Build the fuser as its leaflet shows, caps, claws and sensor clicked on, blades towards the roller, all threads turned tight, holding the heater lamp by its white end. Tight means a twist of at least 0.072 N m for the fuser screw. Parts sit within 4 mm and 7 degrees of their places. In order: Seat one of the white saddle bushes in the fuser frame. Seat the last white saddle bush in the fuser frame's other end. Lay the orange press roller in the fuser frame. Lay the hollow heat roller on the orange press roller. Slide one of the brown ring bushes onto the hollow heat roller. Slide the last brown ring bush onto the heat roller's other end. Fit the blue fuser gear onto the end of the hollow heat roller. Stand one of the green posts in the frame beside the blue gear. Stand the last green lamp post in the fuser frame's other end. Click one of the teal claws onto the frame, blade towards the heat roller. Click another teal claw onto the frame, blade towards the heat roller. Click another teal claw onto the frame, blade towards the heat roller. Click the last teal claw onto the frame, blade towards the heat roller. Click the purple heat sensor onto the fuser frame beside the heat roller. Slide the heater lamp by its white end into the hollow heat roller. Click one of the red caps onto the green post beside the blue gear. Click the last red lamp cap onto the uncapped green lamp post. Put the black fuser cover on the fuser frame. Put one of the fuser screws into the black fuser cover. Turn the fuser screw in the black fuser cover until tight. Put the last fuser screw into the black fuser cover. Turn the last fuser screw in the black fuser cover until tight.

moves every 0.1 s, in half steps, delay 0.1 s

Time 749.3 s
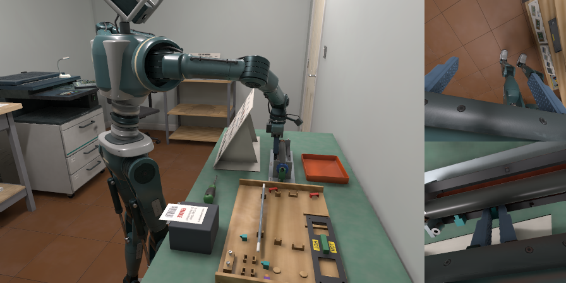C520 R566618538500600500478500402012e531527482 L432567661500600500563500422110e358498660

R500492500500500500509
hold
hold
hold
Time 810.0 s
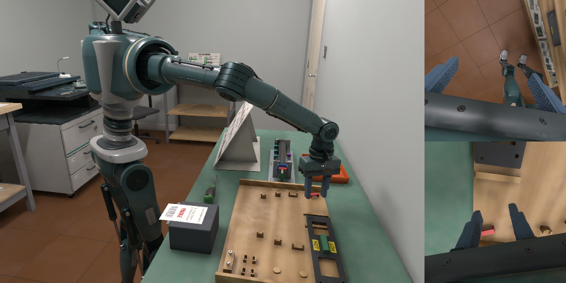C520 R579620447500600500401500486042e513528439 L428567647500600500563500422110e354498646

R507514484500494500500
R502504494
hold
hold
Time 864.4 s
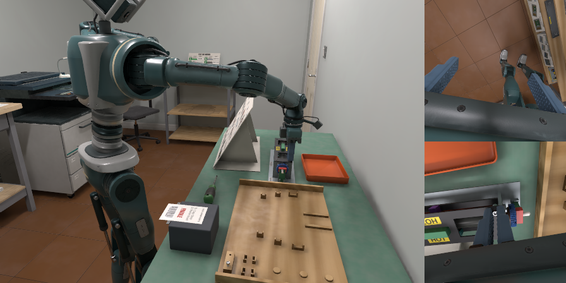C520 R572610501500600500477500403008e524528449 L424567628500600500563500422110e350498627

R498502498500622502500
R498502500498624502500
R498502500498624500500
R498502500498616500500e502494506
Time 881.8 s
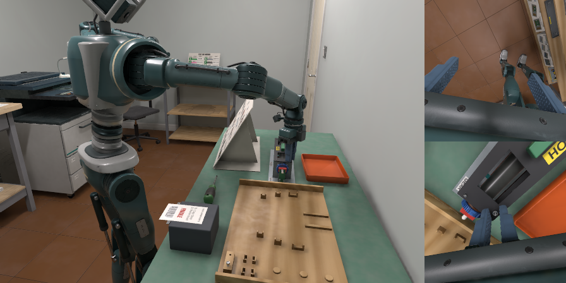C520 R571611500500600500564500577015e524530449 L424566628500600500563500422110e350498627

R500502500500376500500
R500502502500376500500
R500502500500376500500
R500502500500404500485
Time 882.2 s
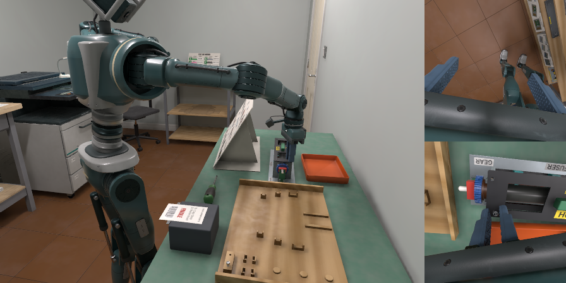C520 R572611500500600499480500598015e524530449 L424567628500600500563500422110e350498627

R500502500500450500500
hold
hold
hold
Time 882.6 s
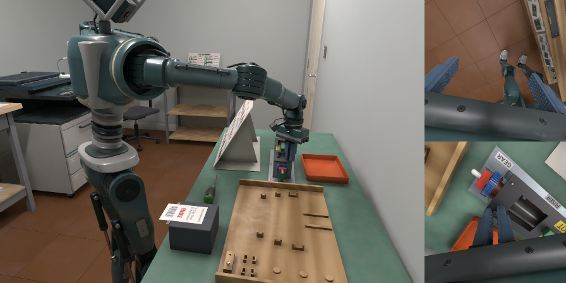C520 R572611500500600500439500580008e524530449 L424567628500600500563500422110e350498627

hold
R500502500500528502500
R500502500500576502500
R500502500500610500500e500494502
R500502500500624500500
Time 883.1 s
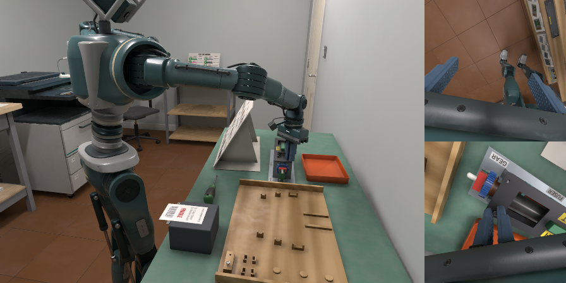C520 R572611501499600500459500591008e524530449 L424567628500600500563500422110e350498627

R500502500500626500500
R500502500500626500500
R500502498500624500500
R500502498500624502500
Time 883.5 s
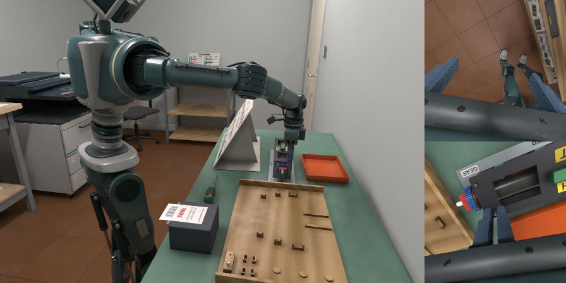C520 R572611501500600500545500589008e524530449 L424567628500600500563500422110e350498627

R500502498500624502500e502496504
R500502498498624500500
R500502498498624500500
R500502498500624500500
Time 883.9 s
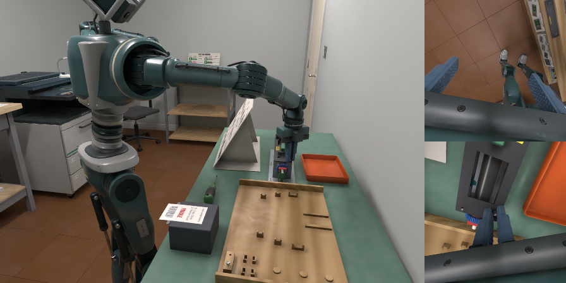C520 R572611501500600500598500521008e524529449 L424567628500600500563500422110e350498627

R500502498500624500500
R500502498498624500500e502494506
R500502500498624502500
R500502500500624500500
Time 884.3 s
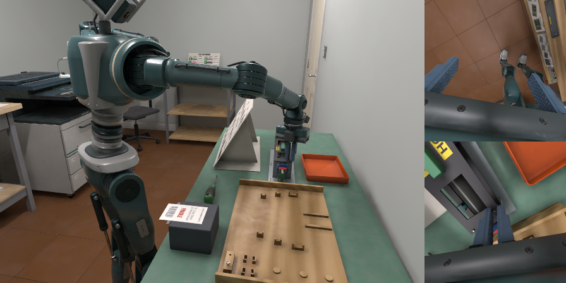C520 R572611500500600500578500437008e524529449 L424566628500600500563500422110e350498627

R500502500500624500500
R500502498500624500500
R500502498498624500500
R500502498498624500500e502490506
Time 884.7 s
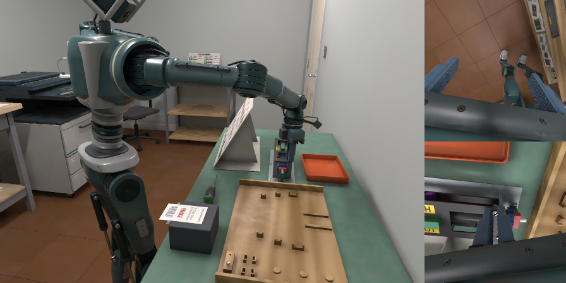C520 R572611501500600500500500400009e524528449 L424567628500600500563500422110e350498627

R500502498498624500500
R500502498500626500500
R500502498500624500500
R500502498500624502500
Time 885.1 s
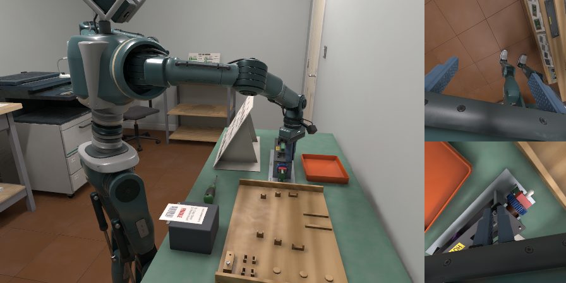C520 R572611501500600500422500438009e524527450 L424567628500600500563500422110e350498627

R498502500498624502500
R498502500498624502500
R498502500500598500500
R500502500500550500500
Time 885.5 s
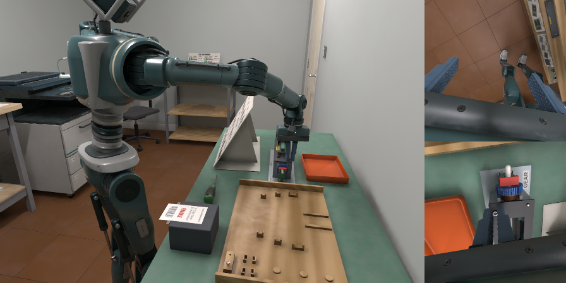C520 R572611500500600499402500521009e524527450 L424567628500600500563500422110e350498627

hold
R500502500500502500500
hold
hold
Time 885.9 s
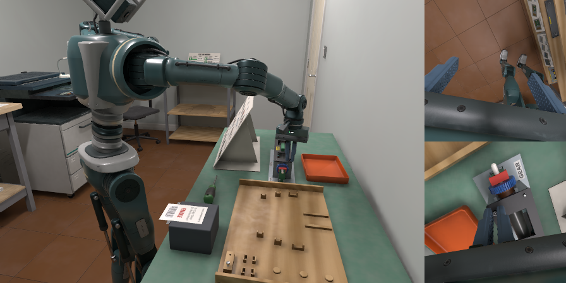C520 R572611500500600500410500543008e524527450 L424567628500600500563500422110e350498627

R500502500500500500510
R500502500500500500508
hold
hold
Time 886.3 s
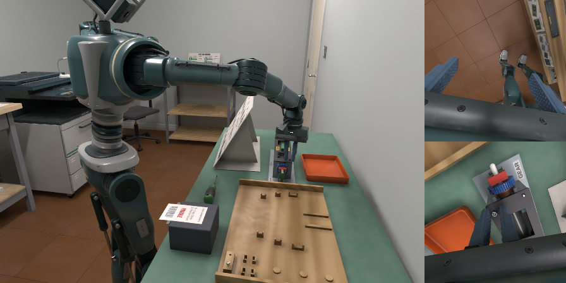C520 R571611501500600500410500543016e524527450 L424567628500600500563500422110e350498627

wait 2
R502484498
R500468496500496500508e497480490
R489464483500486500500
R478474461500474500500
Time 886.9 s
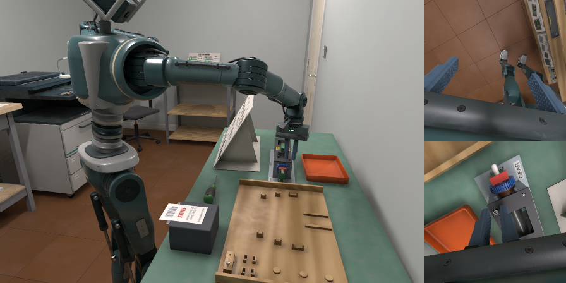C520 R571608500500600500409500542020e524526449 L424567628500600500563500422110e350498627

R471478444500464500500
R466478436500458500500
R464486434500456502500
R462496430500454502500
